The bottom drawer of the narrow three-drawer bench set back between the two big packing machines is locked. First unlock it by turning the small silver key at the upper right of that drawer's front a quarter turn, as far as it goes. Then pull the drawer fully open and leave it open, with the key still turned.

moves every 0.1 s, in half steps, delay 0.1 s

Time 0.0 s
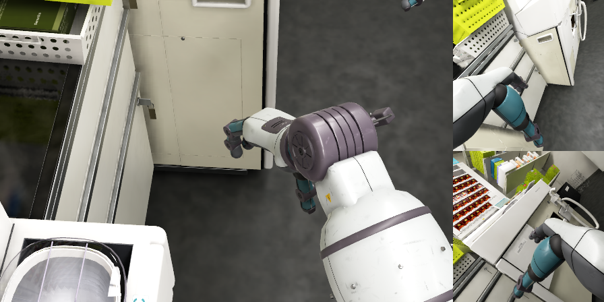C556 R574755528403502475475491596119t521486652i530630654m506630655e739745481 L510741405499600500566501425119t521513652i530370654m506370654e575717285

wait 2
Li501500500m501500500
Li503500500m502500500
Lm503500500
L500500500i502499500
hold
R500500500 Li501500500
hold
Li500503501
L495510503500504502500t500497501i500506501m500504500
L488528510501512504500t500493501i500509501m500507500
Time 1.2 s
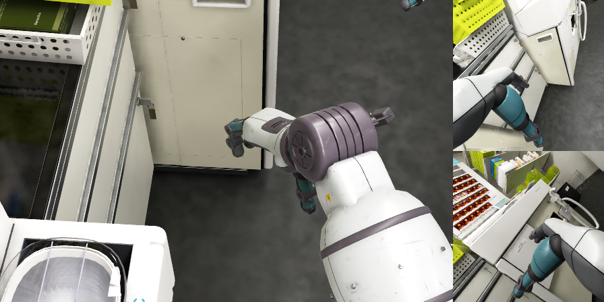C556 R574755528403502475475491596119t521486652i530630654m506630655e739745481 L510741405499600500566501425119t521514652i534372654m509370654e575717285

L478546518502520509500t500490501i500510500m500510500
L472560527504524511500t500490501i500510500m500510500
L467570536505528515500t500490500i500510500m500511500
L463578546509532518500t500490500i500510500m500511500
L459580553510534520500t500490500i500510500m500511500
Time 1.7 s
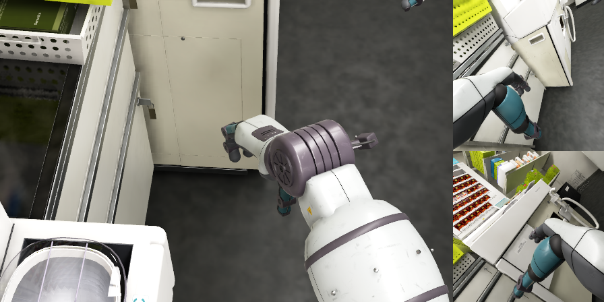C556 R574755528403502475475491596119t521486652i530630654m506630655e739745481 L503755411491600503550508414091t522499654i533389655m509386654e571717286

L458580559510534522500t500490500i500510500m500511500
L459578566512532525500t500489500i500511500m500511500
L458578569513530527500t500490500i500511500m500511500
L460576574513528527500t500491500i500511500m500510500e456518540
L459574576513526529500t500491500i500511500m500510500e453522546
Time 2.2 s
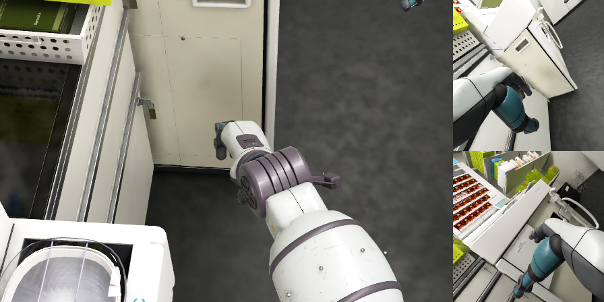C556 R574755528403502475475491596119t521486652i530630654m506630655e739745481 L492774428473595516521522405058t522483654i533406655m509404655e559719294

L460572580512524533500t500491500i500511500m500511500e455526553
L462574582512522535500t500490500i500506500m500511500e458532559
L462568584511520537500t500489500i500506500m500507500e465536567
L464568583509516536500t500489500i500505500m500505500e472540570
L466564581507514538500t500497499i500504499m500502499e480544576
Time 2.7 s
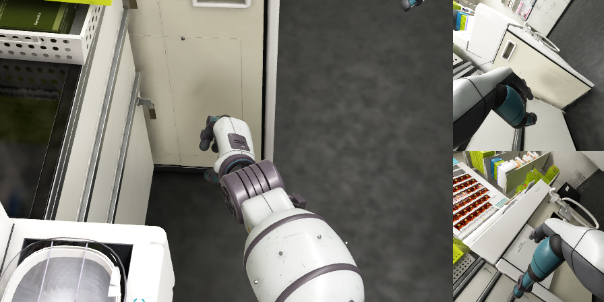C556 R574755528403502475475491596119t521486652i530630654m506630655e739745481 L481792448452582531495532406029t522468654i533419655m509418655e550728309

L468562582507512540500t501487496i499509497m500509497
L468560583505510540500t500498500i500501500m500502500
L470558584505508540500t500492498i500503499m500502499
L470556582502508541500t501485496i499506498m500505498
L473554578500506541500t500502501i500498501m500499501
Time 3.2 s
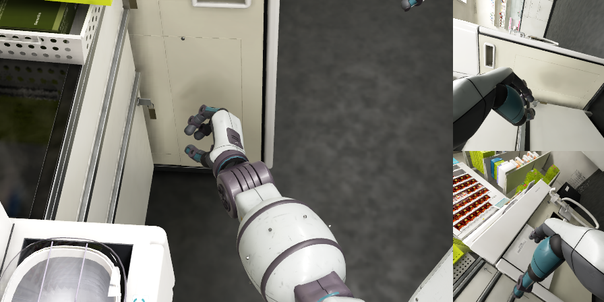C556 R574755528403502475475491596119t521486652i530630654m506630655e739745481 L472806469431561539475531408012t522457652i533426653m509424653e548740331

L471550576498504540500t499508503i501494502m500497502
L474550572496504540500t499511503
L477544567497504538500
L483540560496504534500
L484534550497502528500
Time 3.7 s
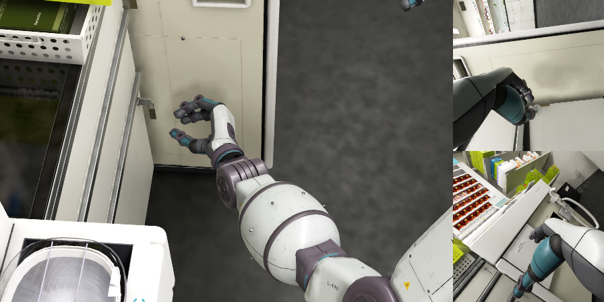C556 R574755528403502475475491596119t521486652i530630654m506630655e739745481 L465818487416535541463518409019t521462653i534422655m509422654e552750355

L484528542495502526500
L488524532496500520500
L491518525497500516500
L497512516498500510500
hold
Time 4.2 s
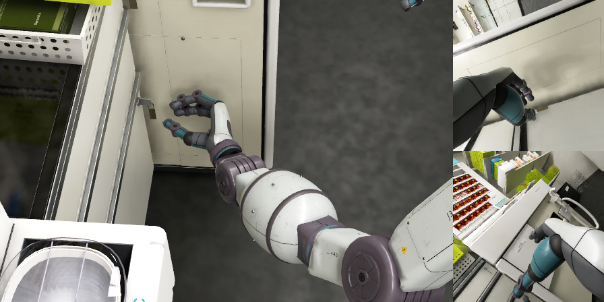C556 R574755528403502475475491596119t521486652i530630654m506630655e739745481 L461823495411520542459508409020t521462653i534422655m509422654e553752370

hold
hold
L498500500
L489500504
L480498508
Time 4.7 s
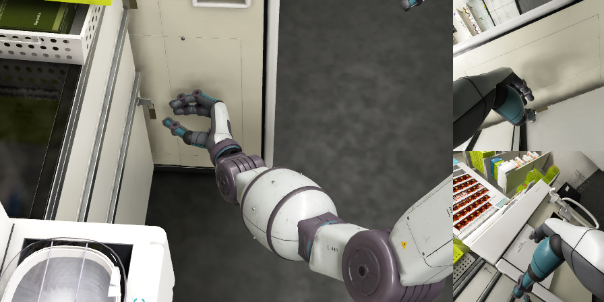C556 R574755528403502475475490596119t521486652i530630654m506630655e739745481 L461824496411519542459508409020t521462653i534422655m509422654e553752371

L474494518
L474494521
L471494525
L468498518
L469498512
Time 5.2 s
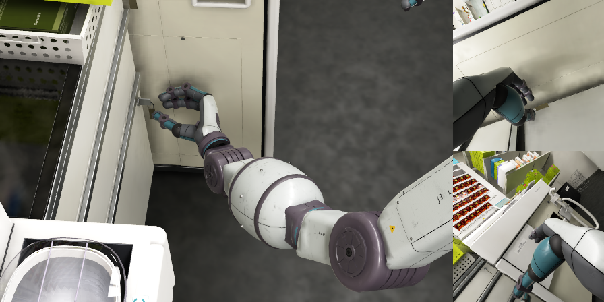C556 R574755528403502475475491596119t521486652i530630654m506630655e739745481 L454822501411519542459508409020t521462653i534422655m509422654e547749378

L471500505
L475500501
L479498502
L490500500
hold
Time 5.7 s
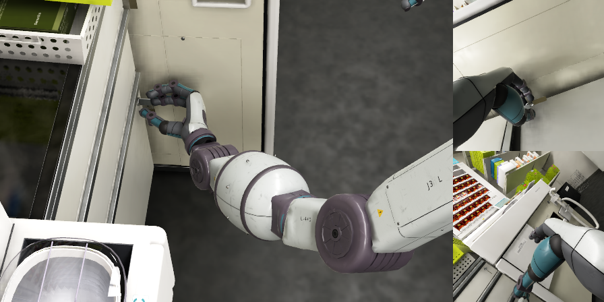C556 R574755528403502475475491596119t521486652i530630654m506630655e739745481 L448822502411520542459508409020t521462653i534422655m509422654e543747382

hold
hold
Lt500497500i500504500m500503500
Lt500495500i500505500m500505500
Lt500495500i500506500
Lt500496500i500506500m500505500
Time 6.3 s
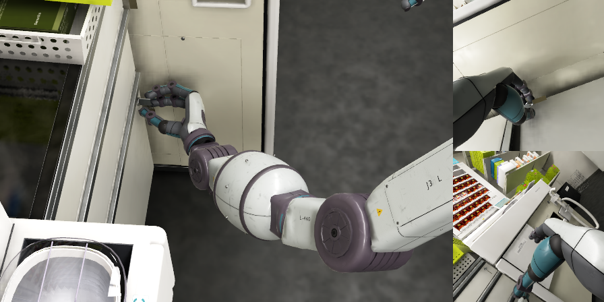C556 R574755528403502475475491596119t521486652i530630654m506630655e739745481 L448822502411520542459508409011t521458653i534426655m509427654e543747382

Lt500496500i500506500m500505500
Lt500496500i500506500m500505500
Lt500496500i500501499m500499500
L498500500t500496500
L498500500496500501500t500496500m500499499
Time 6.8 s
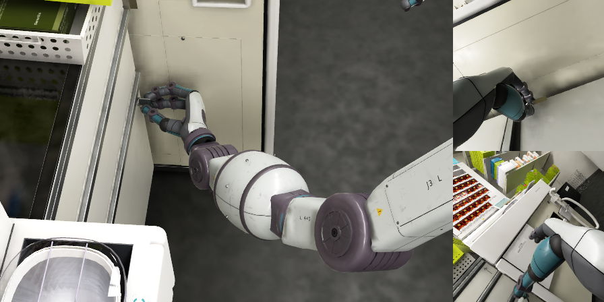C556 R574755528403502475475491596119t521486652i530630654m506630655e739745481 L448822502411520542459508409002t522452653i534430655m509429655e543747382

L500500498487500506500t500496499i499504499m500503499
L502500498480502510500t502484493i498511497m499510496
L502500498473502513500t503472487i496517494m499515493
L503500496469502514500t504469485i496520492m499515492
L503500494464502516500
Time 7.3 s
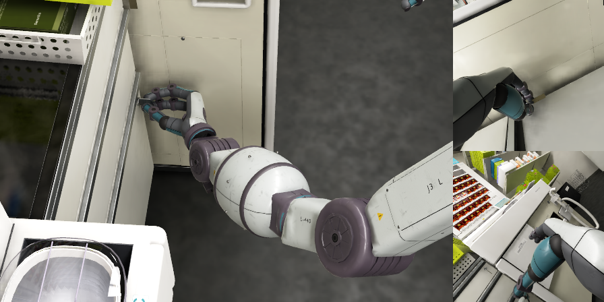C556 R574755528403502475475491596119t521486652i530630654m506630655e739745481 L448822502410519539458488410000t523448652i534430655m509432653e544747379

L505500495461504515500i495521491
L505500495461504515500
L505500495461504515500i495520491
L507502495461502515500
L507502495460500517500e511508506
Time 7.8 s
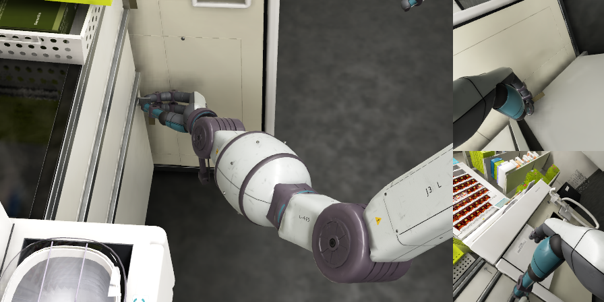C556 R574755528403502475475490596119t521486652i530630654m506630655e739745481 L448821501408519535460454420000t524447652i532431655m510432654e542746377

L509502494460500517500t501471486m498514492
L509504494462500519500
L507504493462498519500e526512523
L507504493462498519500e529514528
L507504493462498519500e525510529
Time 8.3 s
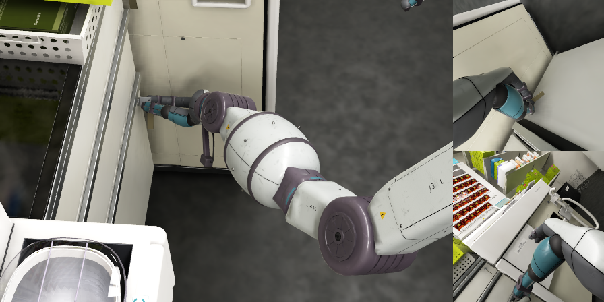C556 R574755528403502475475491596119t521486652i530630654m506630655e739745481 L448821501406515529469428437000t524447652i532432654m510432654e545748381

L507504493463498522500t500472486i497518492m497516491e519508528
L508502491463498522500e515506527
L508502491463498522500
L508500491461500521500
L508500491461500521500t499473487
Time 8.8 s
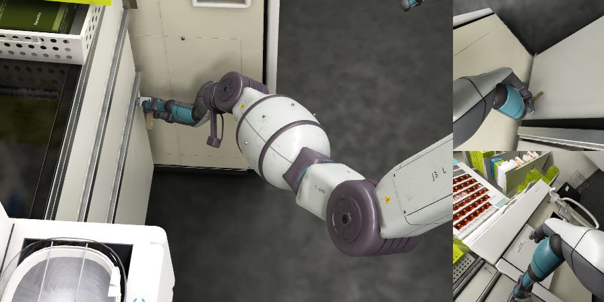C556 R574755528403502475475491596119t521486652i530630654m506630655e739745481 L448820501403506525486407466000t523447651i531432654m509431654e549749391

L508498491462500519500
L506498491462502519500
L506496491462502519500
L506494491462502517500
L506492491463502513500
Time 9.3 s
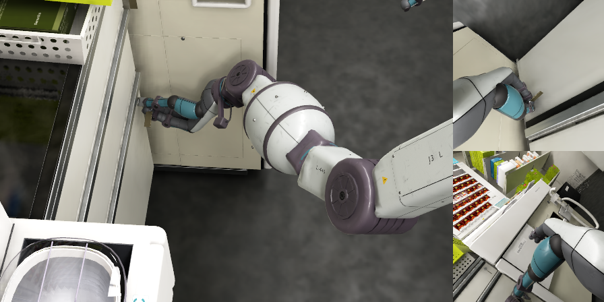C556 R574756528403502475475491596119t521486652i530630654m506630655e739745481 L449820501403498526501400497000t523447651i531432654m509431655e548747399

L506490491466502510500t503471486m499516491
L506488491470502507500
L504488491475500505500
L504486489479500504500
L504486489485498503500
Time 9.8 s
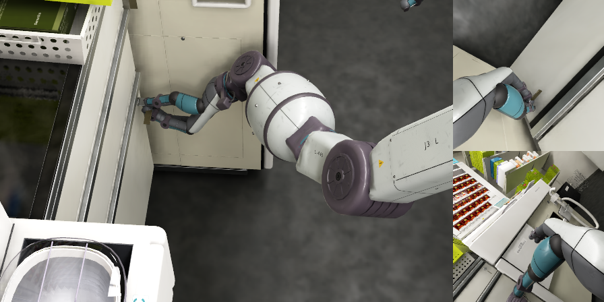C556 R574756529403503475475491596119t521486652i530630654m506630655e739745481 L449819501404500528505402519000t524445651i531430655m511431655e548745404

L504486489491498502500
hold
hold
L502494498500500500500
hold
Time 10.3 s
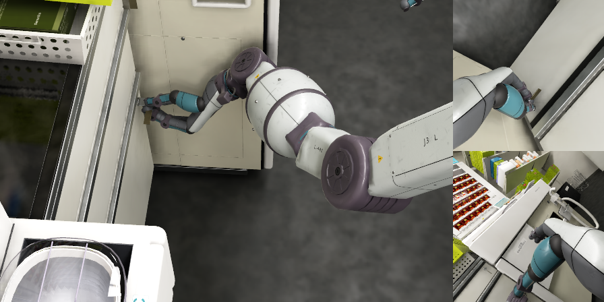C556 R574756529403503475475491596119t521486652i530630654m506630655e739745481 L449819501404501528505403524000t524444651i531429655m511430655e548745406

L502494498
hold
L500498500500500500500
hold
hold
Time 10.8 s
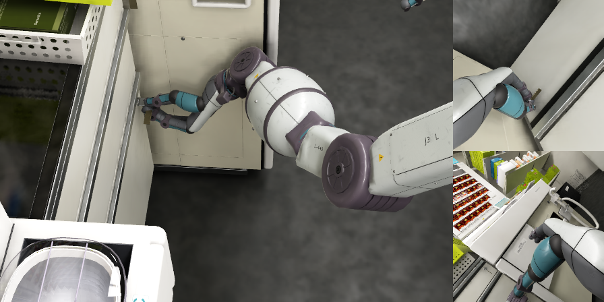C556 R574755528403502475475491596119t521486652i530630654m506630655e739745481 L449819501404502528505403523000t525444651i532429655m511431654e547745406

hold
L500500500500500500500
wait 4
Lt500485493i499510496m498509496
Lt500499499i500501500m500501500
Lt500501500i500499500m500499500
L500498500i500499500
Lt499500500i500499500m500499500
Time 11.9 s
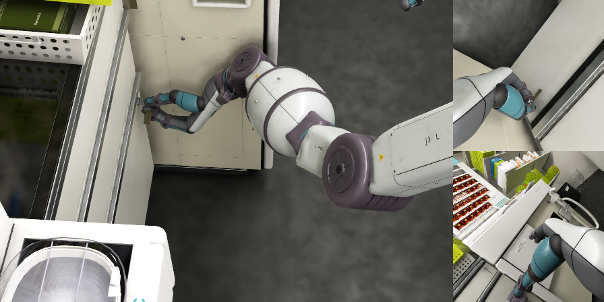C556 R574755528403502475475491596119t521486652i530630654m506630655e739745481 L449819501404502528504403523000t526447651i532427655m511429655e548745406

hold
Lt499504500i499497499m500496499
Lt498512501i500493499m500492499
Lt497513501i501493499m499494499
Li502497499m499498500
Lt498504501i502502500m498501501
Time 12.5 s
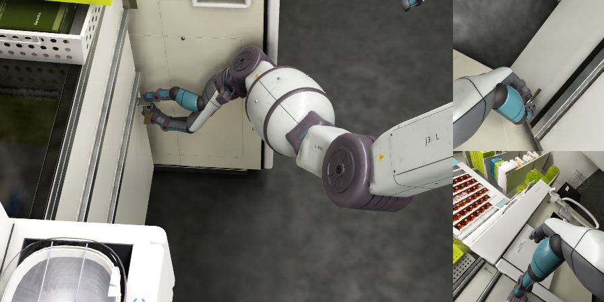C556 R574755528403502475475491596119t521486652i530630654m506630655e739745481 L449819501404502528505403523018t523460652i533420654m511422654e547745406

hold
L505498497502500500500
L517492487508498501500
L526492481514496501500
L530498481519494497500
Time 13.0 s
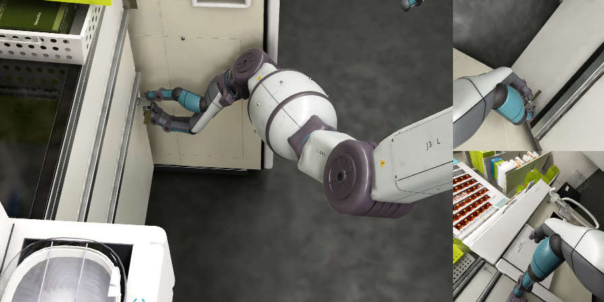C556 R574755528403502475475491596119t521486652i530630654m506630655e739745481 L452818499404501527504402518019t522461653i534421655m509423655e549747401

L525508484521492496500i499503500
L518522481521488496500
L508532479519488497500i500501500
L505532483515490497500
L502526488509494498500
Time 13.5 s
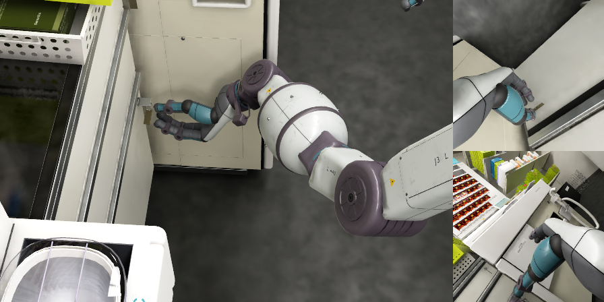C556 R574755528403502475475491596119t521486652i530630654m506630655e739745481 L455823494402500518500400502017t522461653i534424655m509423655e553750397

L501512494504498499500
hold
hold
hold
Lt508508501i496505500m497505500
Lt512524501i496517494m497517492
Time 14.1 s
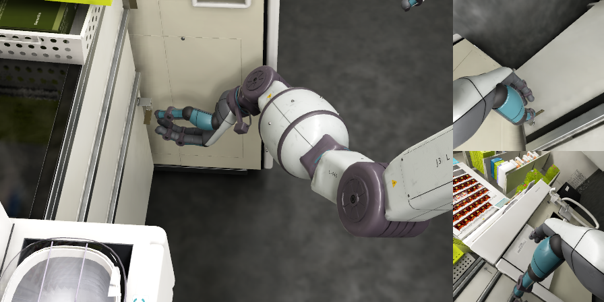C556 R574755528403502475475491596119t521486652i530630654m506630655e739745481 L455825493402500517500400500017t522461653i534424655m509423655e553750397

Lt510534501i497517494m498517492
Lt509532500i499514494m500515491
Lt510525498i500508495m501509492
Lt511520496m501506493
Lt511518495i500504496m500504494
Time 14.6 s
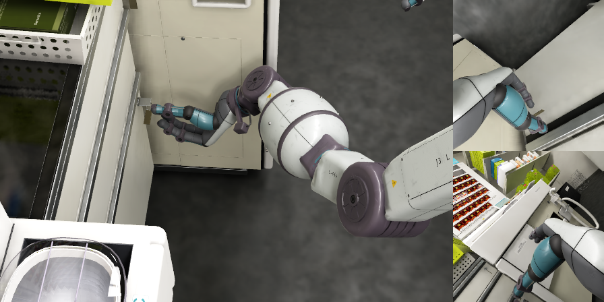C556 R574755528403502475475491596119t521486652i530630654m506630655e739745481 L455825493402500517500400500038t540504654i530445646m507446642e553750397

Lt511515494i499504496m500503494
Lt512513493i499504496
Lt513508494i500503496m500501498
Lt510504496i500503496
Lt511501496i500503496
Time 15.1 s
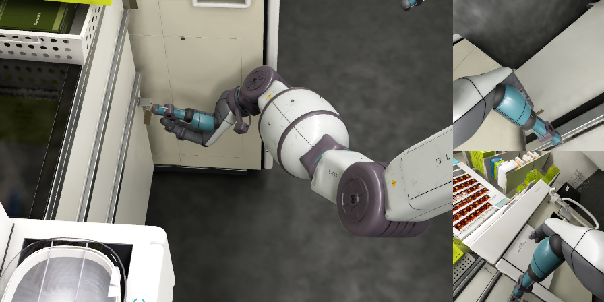C556 R574755528403502475475491596119t521486652i530630654m506630655e739745481 L455825493402500517500400500054t559525645i529451640m507449636e553750397

Lt513500496i500502496
L496506501t511500496i500502496
L490512500t510500496i500502496
L479518502t511499496
L469520500
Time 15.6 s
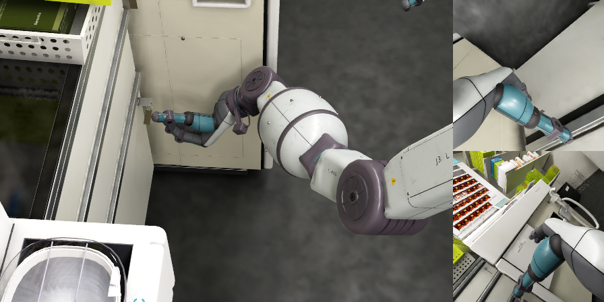C556 R574755528403502475475491596119t521486652i530630654m506630655e739745481 L454826494402500517500400500052t576525639i529455633m507449636e552749400

L461518503t510499496
L459514502t513498494
L457508504t513498493
L457502504t514497492
L461492503t514497491
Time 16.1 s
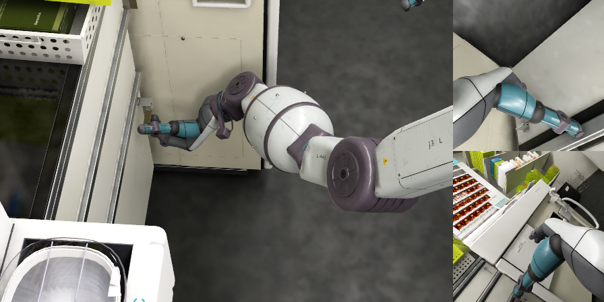C556 R574755528403502475475491596119t521486652i530630654m506630655e739745481 L444830494402500517500400500050t596522630i529455633m507449636e548744409

L473480501t514497491
L482470501t512494492
L490466500t509492494
L496470499t506493496
L498476498t503495499
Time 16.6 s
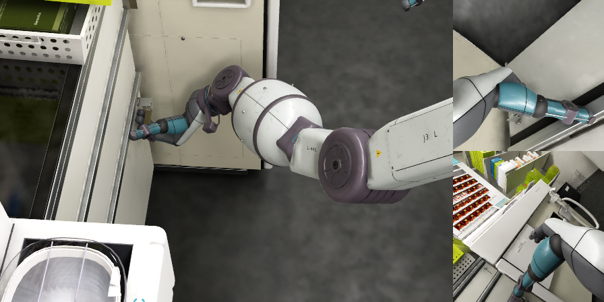C556 R574755528403502475475490596119t521486652i530630654m506630655e739745481 L440825495401500517500400500043t616516616i529455633m507449636e546743408

L498482498t503494499
Lt503494499
Lt503492500
Lt503494499
L500500500t503494499
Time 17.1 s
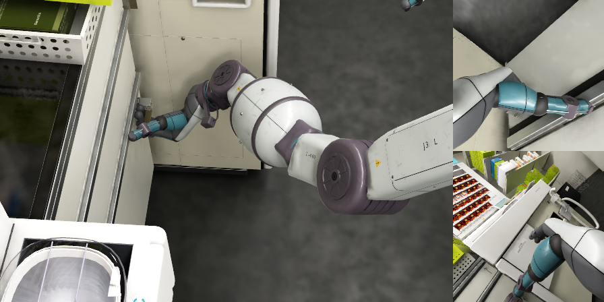C556 R574755528403502475475490596119t521486652i530630654m506630655e739745481 L440821495402500517500400500033t622506613i529455633m507449635e545744404

Li500499501
L510500500t503502496
L525500499t504509492m500501501
L533502498t506508489i500501499
L498500502t508504488i500505495m500501498
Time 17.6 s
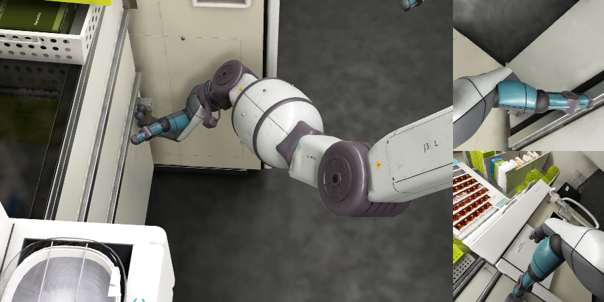C556 R574755528403502475475491596119t521486652i530630654m506630655e739745481 L441821494402500517500400500038t627507607i529450637m507448638e546745402

Lt508499489i501510490m501503494
L496498501t508497490i501512489m501503494
Lt508494488i501507494m501501499
Lt508494487i499505496m500499502
L508498500t506495489i498502499m499498504
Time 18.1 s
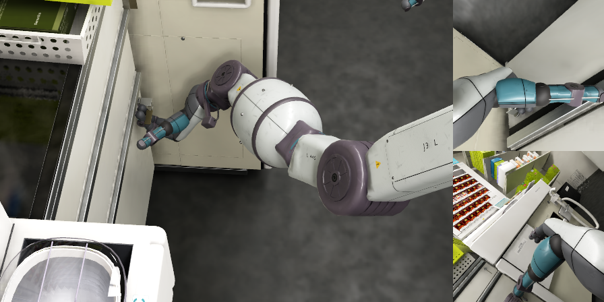C556 R574755528403502475475491596119t521486652i530630654m506630655e739745481 L440821495402500517500400500030t640504588i530458630m508451633e545744404

L518498499i499499502m499499502
L531498498i500497503
L549500497t501500499i500497501
L572504495t501499500i500502496m500501498
L596506496t501500500i499507493m501504494
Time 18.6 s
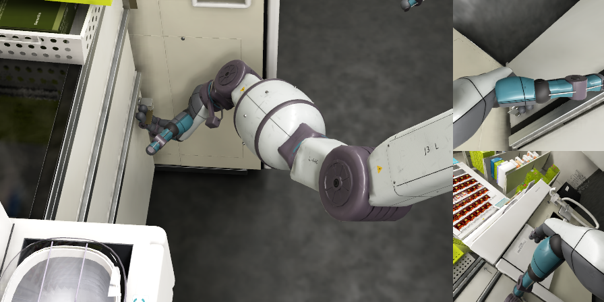C556 R574755528403502475475491596119t521486652i530630654m506630655e739745481 L443821494402500517500400500033t645501579i530449638m507447639e547745401

L611504495i499513489m501506492
L619504494500502500500i500513489m502508491
L625502493500504500500i501513488m502509490
L625500493500504500500t500500501i502512488m500508490
L625500493500504500500t500499501i501512488m500506492
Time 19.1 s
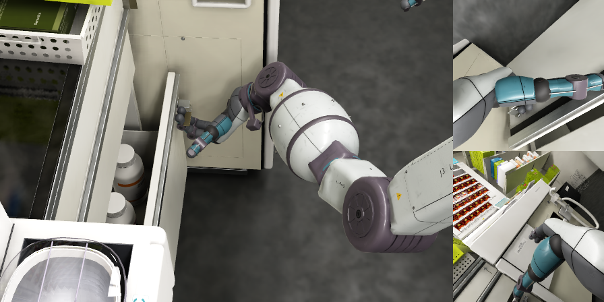C556 R574755528403502475475491596119t521486652i530630654m506630655e739745481 L464821493402501518499400500028t645501579i529454634m508450635e556752391

L620500492500504502500t500500501i499510490m499503496
L615498493500506502500t500500499i498507493m499500500
L611498495i498504497m499497504
L609498494500506500500i498501500m500495507
L607500494t500501500i499500500m500494506
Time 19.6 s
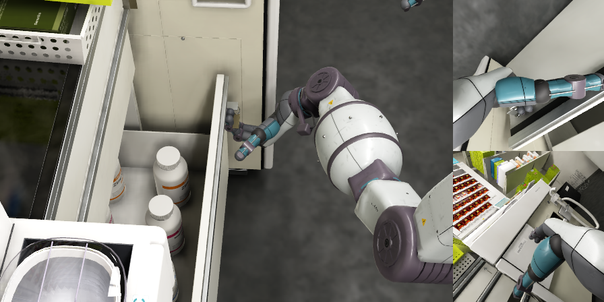C556 R574755528403502475475491596119t521486652i530630654m506630655e739745481 L491821491403500522500400500027t645500579i529456632m507450636e569758380

L603500493500504500500t500500501i500501498
L598502496500504500500i500505494m500499499
L595504494500504500500i500508492m501504494
L589502494i500511490m501507492
L586502496500502500500i501512489m500510490
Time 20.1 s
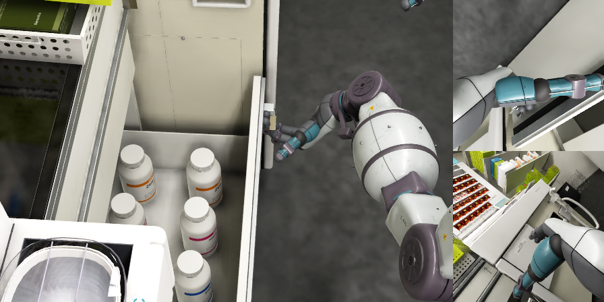C556 R574755528403502475475491596119t521486652i530630654m506630655e739745481 L509821490403500526500400501032t645501580i529451636m507445639e576760375

L582500495500502500500t500500499i501512488m500511488
L578500494i501511488m499511488
L576498496502502500500t500501500i499509491
L572498497i498505495m500506494
L566498496500504500500i498501500m501502498
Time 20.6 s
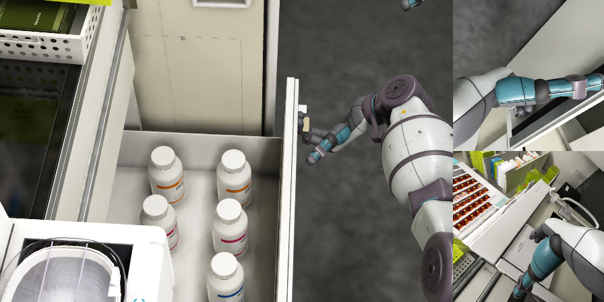C556 R574755528403502475475491596119t521486652i530630654m506630655e739745481 L526822489404500528500400500025t645501579i529459628m507453632e585762372

L562498497i499497505m501498503
L558498497i501493507m500495505
L555498498i501493506m499495503
L553502498i500497501m500498499
L549502497i500504495m501503495
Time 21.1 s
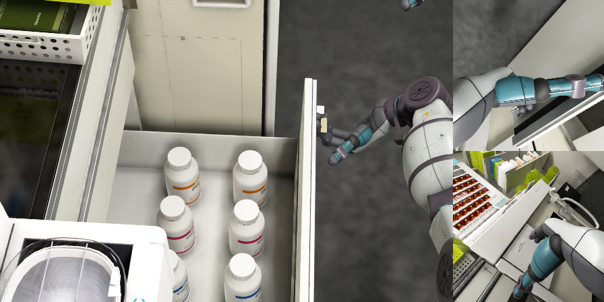C556 R574755528403502475475491596119t521486652i530630654m506630655e739745481 L536821488404500529500400500034t645501579i529449639m506444641e589763371

L545502496i500510491m502509491
L541500498i501513489m501513489
L537500499i499513489m502513489
L533500498i498512488m500512488
Li497512488m499511488
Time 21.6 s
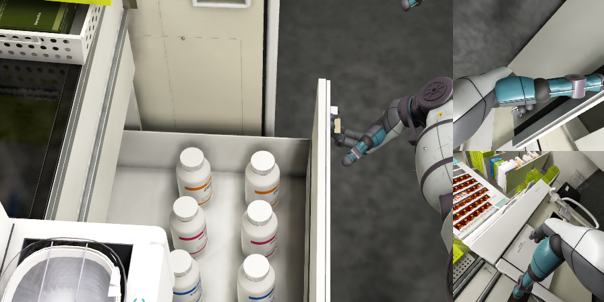C556 R574755528403502475475491596119t521486652i530630654m506630655e739745481 L542822488404500529501400500029t645501579i529454633m507450637e593763370

Li497510489m499508490
Li498509491m499506492
Li501506494m501503494
Li501504497m501500496
L522498490i501501499m501498497
